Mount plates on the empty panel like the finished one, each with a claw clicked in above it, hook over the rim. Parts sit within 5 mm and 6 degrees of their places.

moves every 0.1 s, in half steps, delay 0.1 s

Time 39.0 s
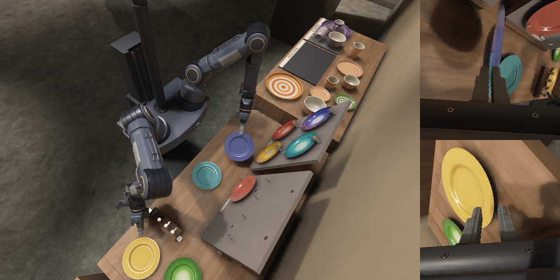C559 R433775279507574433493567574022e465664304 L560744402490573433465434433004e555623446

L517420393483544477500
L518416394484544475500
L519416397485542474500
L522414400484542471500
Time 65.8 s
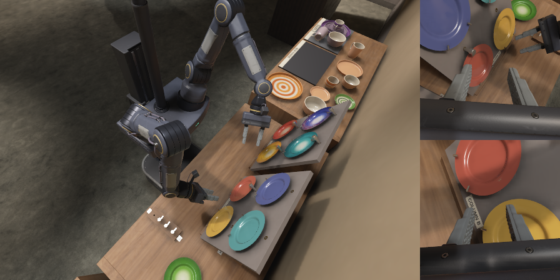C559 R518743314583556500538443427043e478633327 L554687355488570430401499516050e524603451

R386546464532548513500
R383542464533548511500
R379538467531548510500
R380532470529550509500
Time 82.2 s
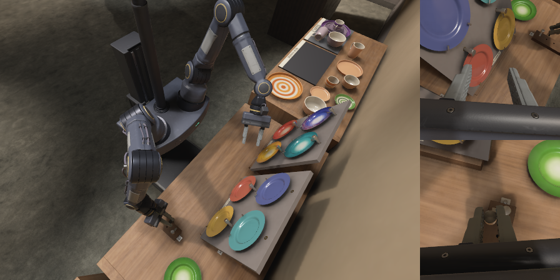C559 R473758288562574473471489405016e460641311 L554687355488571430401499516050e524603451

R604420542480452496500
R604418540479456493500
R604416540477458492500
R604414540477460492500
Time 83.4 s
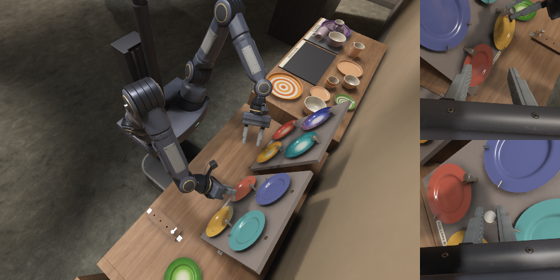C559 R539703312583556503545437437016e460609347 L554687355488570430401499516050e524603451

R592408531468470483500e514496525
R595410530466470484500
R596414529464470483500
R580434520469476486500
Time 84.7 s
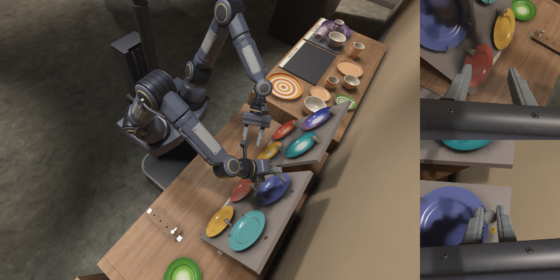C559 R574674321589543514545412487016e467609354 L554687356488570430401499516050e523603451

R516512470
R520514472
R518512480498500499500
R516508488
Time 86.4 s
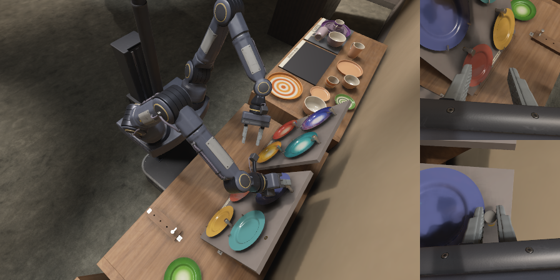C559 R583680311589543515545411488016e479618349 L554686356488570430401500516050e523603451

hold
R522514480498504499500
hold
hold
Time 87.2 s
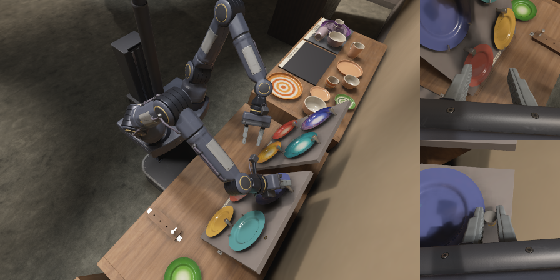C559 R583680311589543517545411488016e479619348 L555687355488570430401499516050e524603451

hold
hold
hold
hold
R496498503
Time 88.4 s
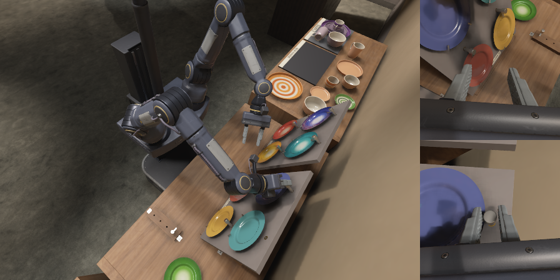C559 R583680311589543517545411488027e478619348 L554687356488570430401499516050e523603451

R497498501500500500517
R481490501
R462480500
R451474499
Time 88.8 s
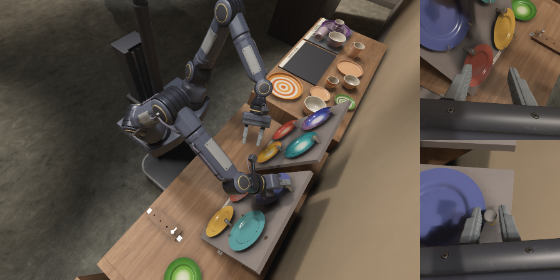C559 R580679311589543517545411488023e477618348 L554687356488570430401499516050e523603451

R451474499
R467484498
hold
hold
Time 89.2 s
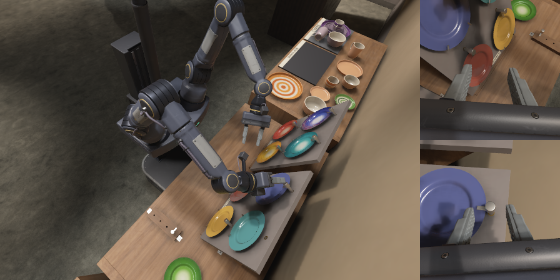C559 R572675311589543517545411488043e470613349 L554687356488570430401499516050e523603451

hold
hold
hold
R478508499511506501500
R457524495524512506500
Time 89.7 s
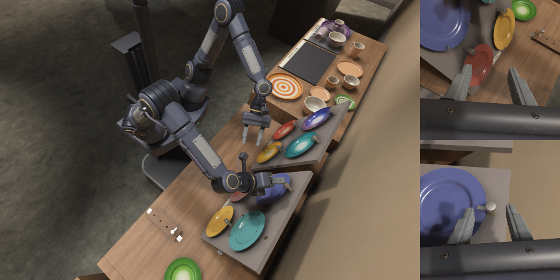C559 R572675311589543517545412487043e470613349 L554687356488570430401499516050e523603451

R434552487534522509500
R417578478540528515500e485500485
R408592473542532516500e490506481
R409594471539532516500e495510475
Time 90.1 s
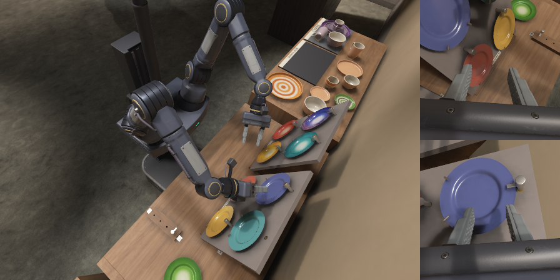C559 R557688307588546513547423457043e466612346 L554687356488570430401499516050e523603451

R408594473537532515500e498514470
R406592472535532514500
R408590473532534513500
R406588472532534513500
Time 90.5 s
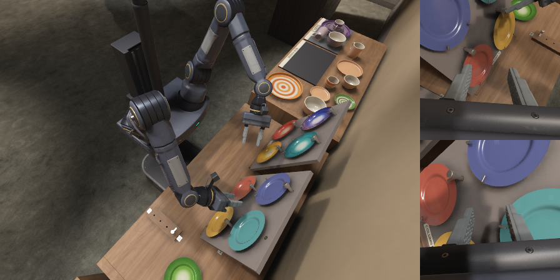C559 R538708301585552505539443428043e464615340 L554687355488570430401499516050e523603451

R401588472532536513500
R399586473529536513500e506532460
R398582475527538512500e506534460
R396580474528540511500e501538455
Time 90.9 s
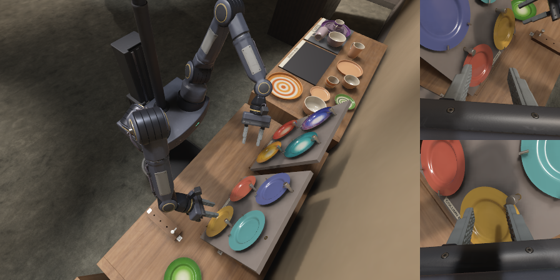C559 R516727295580560496521465409043e464620331 L554687355488570430401499516050e523603451

R394576473527542510500
R390576473524544511500
R390572473522546510500
R385572473523548508500
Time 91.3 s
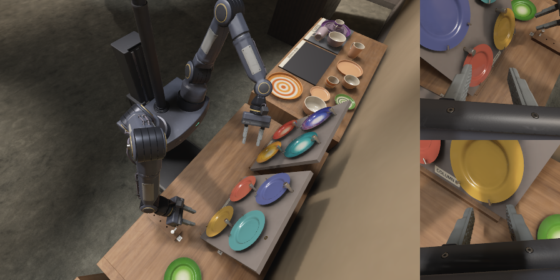C559 R494744289572567483492484402043e463629321 L554687355488570430401499516050e523603451

R387568473520550506500e483554452
R393564475518550505500e482556457
R417558478514542503500
R443546483509530500500
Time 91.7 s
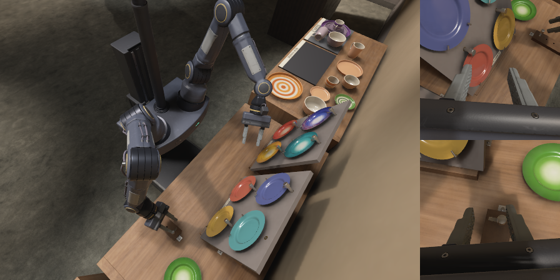C559 R470759283561573470458497409043e459640311 L554687355488570430401499516050e523603451

R472526492504516500500
hold
hold
hold
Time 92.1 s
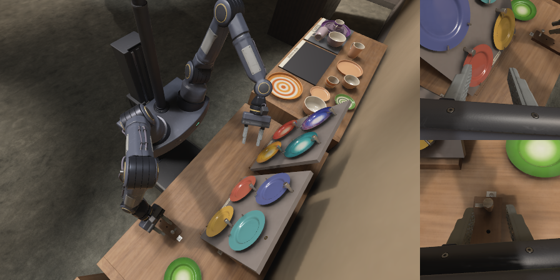C559 R465764281558574466449500414043e456646307 L554687355488570430401499516050e523603451

hold
hold
hold
R502498501
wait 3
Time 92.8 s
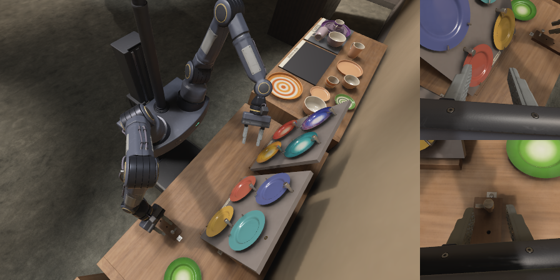C559 R466764281558574466449500414043e456646307 L554687355488570430401499516050e523603451

R511510497500498500486
R522522493500494500500
R525528491500492500500
R523528492
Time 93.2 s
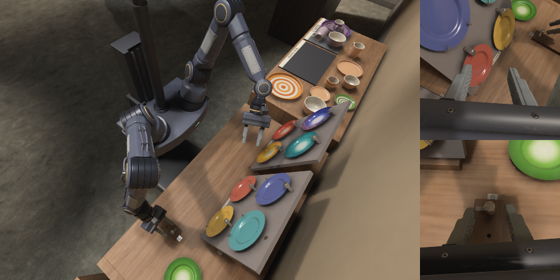C559 R468766280558574467451500413043e458649306 L554687355488570430401499516050e523603451

R518528492
R514524494
R507512499
R502502501
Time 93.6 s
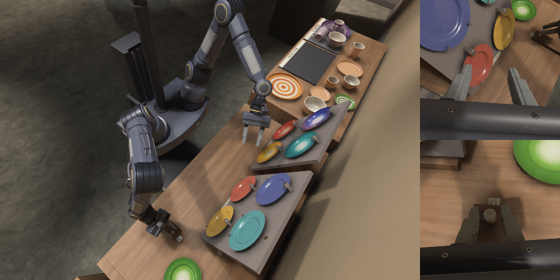C559 R472772278559574468453500412029e460654305 L554687355488570430401499516050e523603451

hold
R499498502500498500470
hold
hold
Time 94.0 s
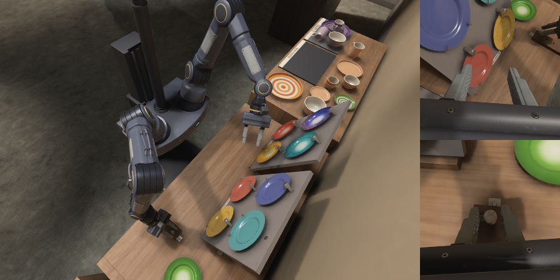C559 R472773278559574469453500412029e460655304 L554687355488570430401499516050e523603451

hold
hold
hold
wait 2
R501476503
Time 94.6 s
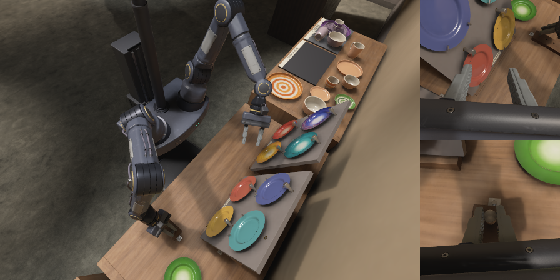C559 R472773278559574469453500412016e460655304 L554687355488570430401499516050e523603451

R504454502497498501500
R515432501492486502500e505440530
R531416505485472503500e509430539
R555402507478458502500e508424548
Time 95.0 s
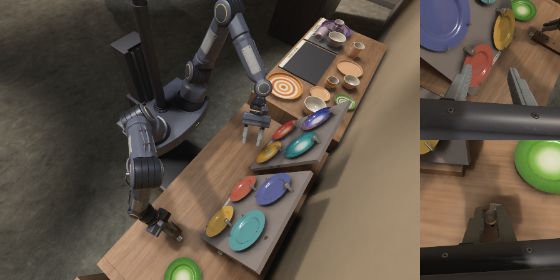C559 R474765278560574470457498410016e460647308 L554687355488571430401499516050e523603451

R573394507473448499500e503424554
R584390509471444496500e499428556
R584392509472446494500
R586390510468446492500
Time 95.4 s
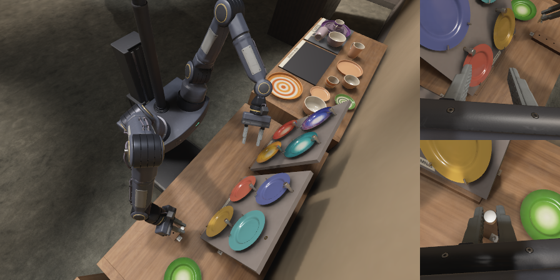C559 R488743279569569479491480402016e461630319 L554687355488571430401499516050e524603451

R581392510466450491500
R584388509465450488500
R579388509464452487500e491466538
R578388508462454486500e493472535
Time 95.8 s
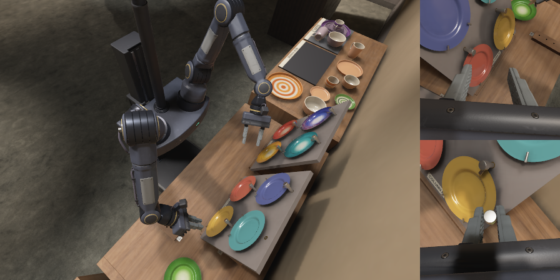C559 R506720281579561492525456414016e458619330 L554687355488570430401499516050e524603451

R579384509461454484500e491478529
R578386508459456483500e493484521
R579386506458456482500
R579392506456458481500
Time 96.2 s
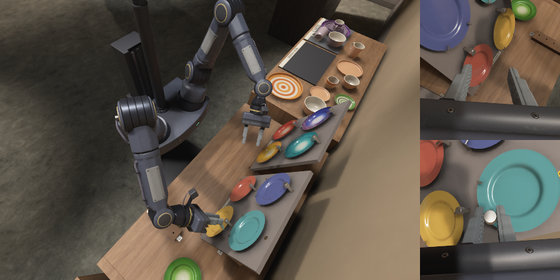C559 R523696282585552503544431442016e456614336 L554687355488570430401499516050e523603451

R578400503457460479500
R565430501463470485500
R549460497472482492500
R528482499485492494500
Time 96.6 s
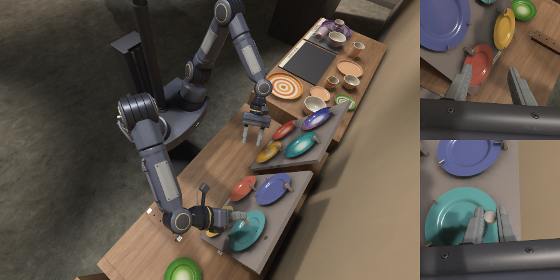C559 R539676282589544514546413480016e458614337 L554687355488570430401499516050e524603451

R509494500495498497500
hold
hold
hold
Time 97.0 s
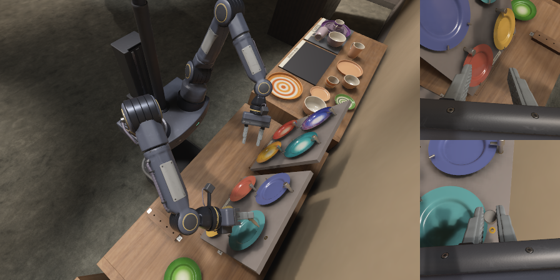C559 R543674281589543514545411487016e459614337 L554687355488570430401499516050e523603451

hold
R496498503
hold
R497498501
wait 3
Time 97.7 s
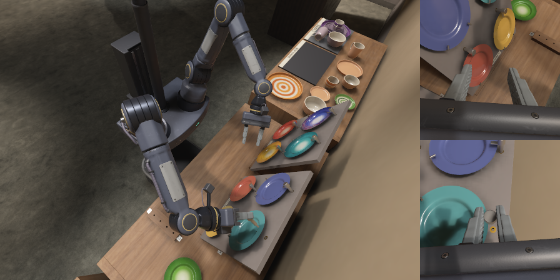C559 R543674281589543514545412487016e459614337 L554687355488570430401499516050e523603451

R506504489
R515510476
R521514473
R519512476e531526485
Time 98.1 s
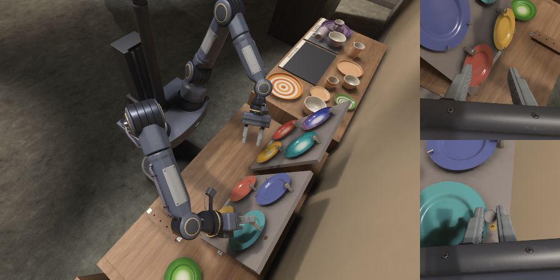C559 R545676278589543514545412487016e461617335 L554687355488570430401499516050e523603451

R517508484e525520491
R515506490
R511506492
R508504493
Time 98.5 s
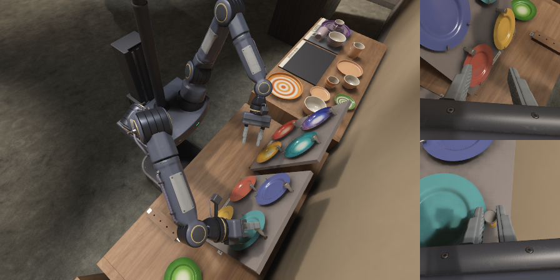C559 R549678274589543514545412487016e466621332 L554687355488570430401499516050e523603451

hold
hold
hold
hold
R499498502
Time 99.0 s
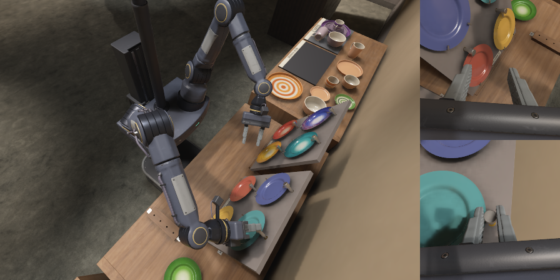C559 R550679273589543514545411487016e467622331 L554687355488570430401499516050e523603451

R503500499
R509504496
R514508491
R515508490
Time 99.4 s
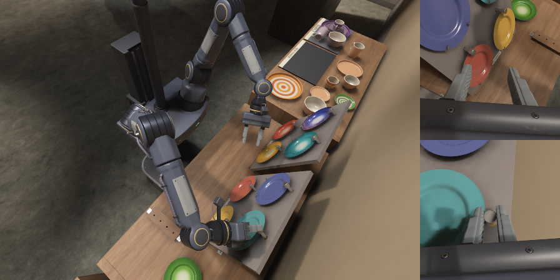C559 R551680272589543514545412487016e468623330 L554687355488570430401499516050e524603451

R515508490
R522512485
R523514483497504501500
R523516483
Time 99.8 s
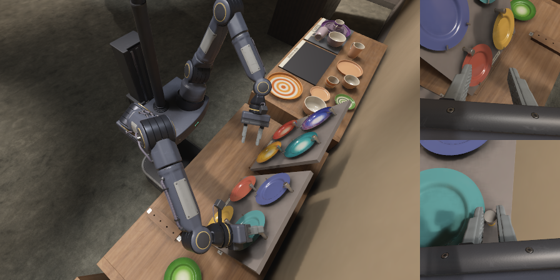C559 R552680272589543516545412487017e470627328 L553686356488570430401500516050e524603451

hold
hold
R507504495500502500500
R498498504500500500500
R494496506
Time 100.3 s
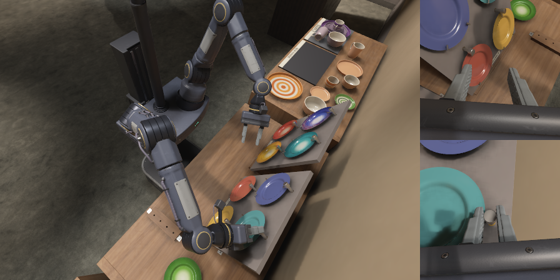C559 R552680271589543516545412488016e470627328 L554687356488570430401500516050e524603451

hold
hold
hold
hold
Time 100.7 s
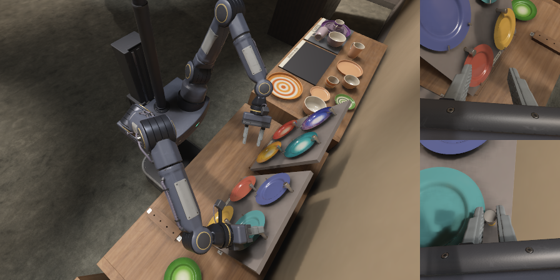C559 R552680271589543516545412488016e469625328 L555687355488571430401499516050e524603451

hold
R498496504
hold
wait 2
R496498503500500500510
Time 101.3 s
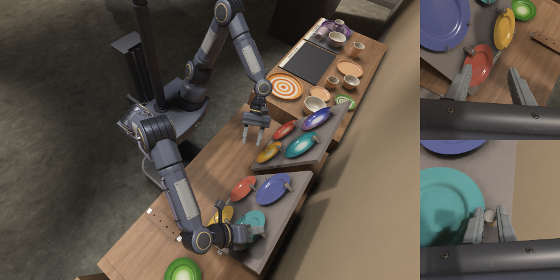C559 R552680271589543516545412488016e469625328 L554687355488570430401499516050e523603451

R496498503500500500507
hold
hold
R496498503500500500517
R483490502
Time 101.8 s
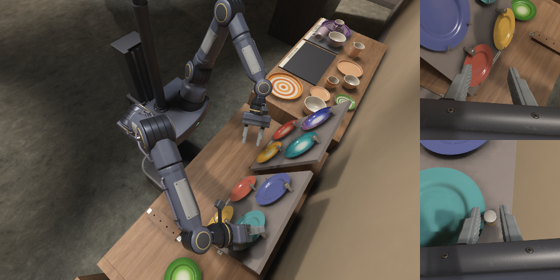C559 R552680272589543516545412488026e469625328 L554687355488570430401499516050e523603451

R461478502
R439468504
R426462506
R418454513
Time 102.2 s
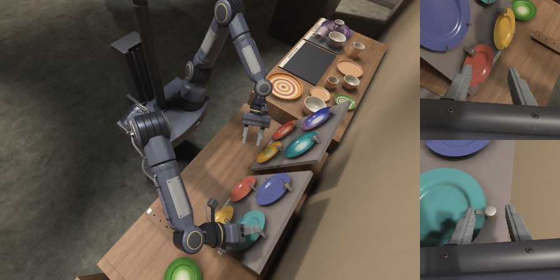C559 R544677272589543516545412488043e464621330 L554687355488570430401499516050e523603451

R413450519
R423458520
R443468517
R468482510
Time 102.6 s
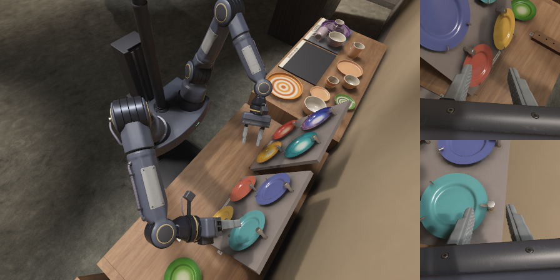C559 R527667275589543515545411488043e452613335 L554687356488570430401499516050e524603451

R488492505
hold
hold
hold
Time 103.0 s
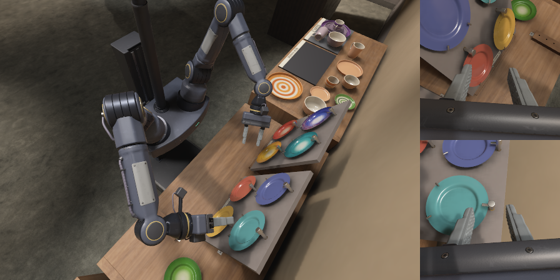C559 R523665276589543516545412488043e448611336 L554687355488570430401499516050e524603451

hold
hold
hold
hold
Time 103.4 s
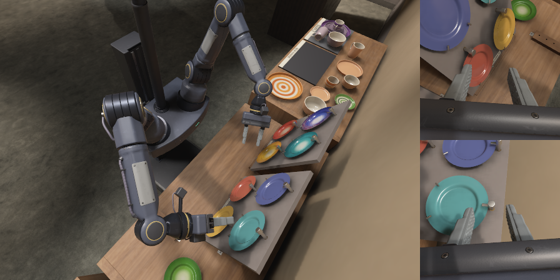C559 R523665276589543516545412488043e449611336 L554687355488570430401499516050e524603451

hold
hold
hold
hold
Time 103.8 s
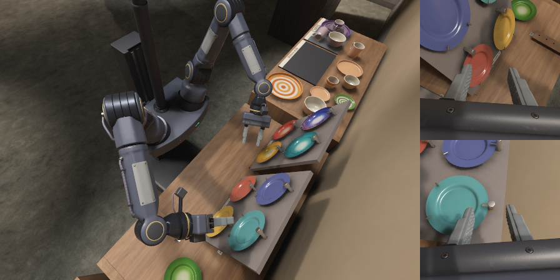C559 R523665276589543516545412488043e449611336 L554687355488570430401499516050e524603451

done
